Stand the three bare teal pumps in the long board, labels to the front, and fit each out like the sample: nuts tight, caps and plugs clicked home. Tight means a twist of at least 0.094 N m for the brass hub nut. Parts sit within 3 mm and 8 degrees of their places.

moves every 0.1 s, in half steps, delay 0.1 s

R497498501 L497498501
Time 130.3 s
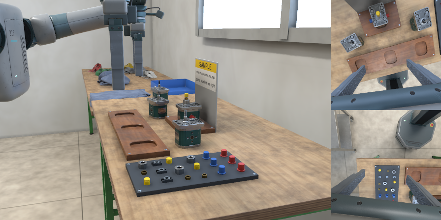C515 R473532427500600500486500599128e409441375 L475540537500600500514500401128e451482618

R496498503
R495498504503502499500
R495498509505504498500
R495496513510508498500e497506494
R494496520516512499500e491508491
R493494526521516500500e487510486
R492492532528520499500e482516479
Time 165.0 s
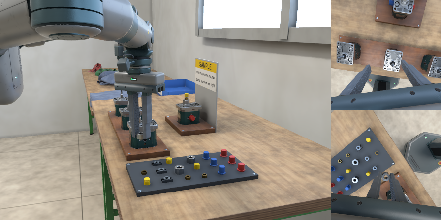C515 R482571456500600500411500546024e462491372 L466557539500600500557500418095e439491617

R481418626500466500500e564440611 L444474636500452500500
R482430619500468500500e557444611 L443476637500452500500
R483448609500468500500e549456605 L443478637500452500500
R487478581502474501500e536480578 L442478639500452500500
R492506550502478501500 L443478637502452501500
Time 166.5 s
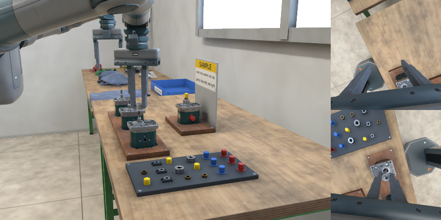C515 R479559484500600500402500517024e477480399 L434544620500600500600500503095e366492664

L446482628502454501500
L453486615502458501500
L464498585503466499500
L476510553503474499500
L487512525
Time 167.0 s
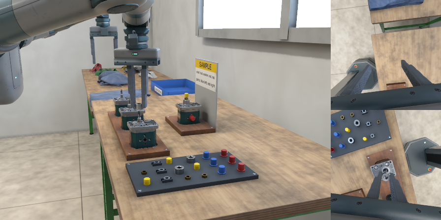C515 R479559484500600500402500517024e477480399 L426542643500600500595500532095e347496665

L494508508502492501500
hold
hold
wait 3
R497500496
R498500495 L501496494
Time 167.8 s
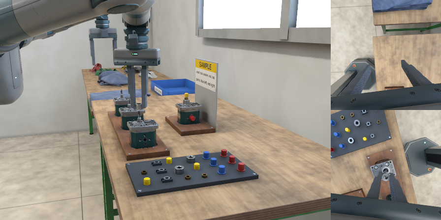C515 R479559484500600500402500517024e477480399 L425543645500600501593500537095e345497665

hold
hold
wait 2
R499500497
R497504496
R497510496
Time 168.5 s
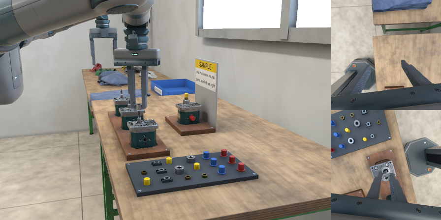C515 R479559483500600500402500517024e477480399 L425543645500600501593500537095e345497665

R497516496
R499526497
R499534497
R499538497
R499540497
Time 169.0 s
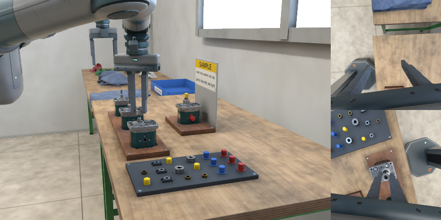C515 R479565483500600500402500517024e478483399 L425543645500600501593500537095e345497665

R496532498 L497498496
R498522499
hold
hold
hold
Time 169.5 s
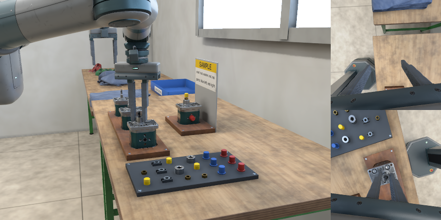C515 R479569483500600500402500517024e479486399 L425543645500600501593500537095e345497665

hold
R499500497500500500512
hold
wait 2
R497494496
R497478496501494498500
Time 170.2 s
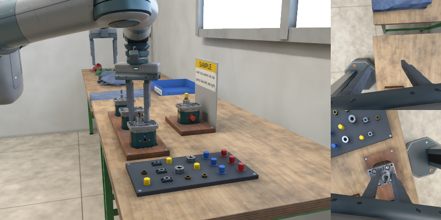C515 R479570483500600500402500517036e479486399 L425543645500600501593500537095e345497665

R499456497501488498500
R506432492500478500500e489462492
R516420483500470500500
R539442464500464500500
R560480446500460500500
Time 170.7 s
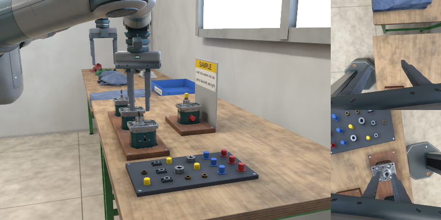C515 R481560482500600500400500506036e477482398 L425543645500600501593500537095e345497665

R579520431500460500500
R588548422500462500500
R591560421501464498500e481542454
R591566421499466497500
R591566421499466497500
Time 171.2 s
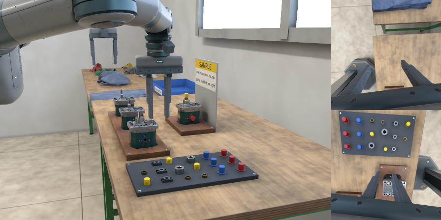C515 R496565469499600501402500480036e473487388 L425543645500600501593500537095e345497665

R591566421499466497500
R587564426499468497500
R576560434499470497500
R554552449499478497500
R532544469
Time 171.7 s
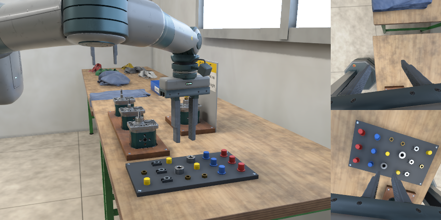C515 R513578455500600500409500459036e471494383 L425543645500600501593500537095e345497665

R515528485
R505516494
hold
hold
hold
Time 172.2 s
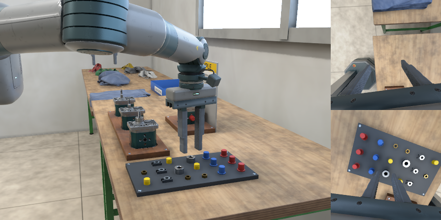C515 R516583452500600500411500455036e471498382 L425543645500600501593500537095e345497665

hold
R498506499
R497516501
R497526501501500503500
R498530499e508508511
R498530499
R499528497
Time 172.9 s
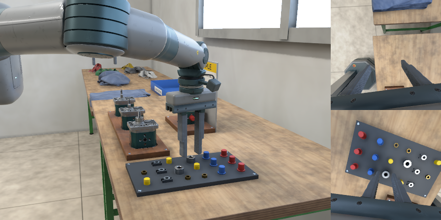C515 R516586453500600500410500455036e471499383 L425543645500600501593500537095e345497665

R498520499
hold
hold
hold
hold
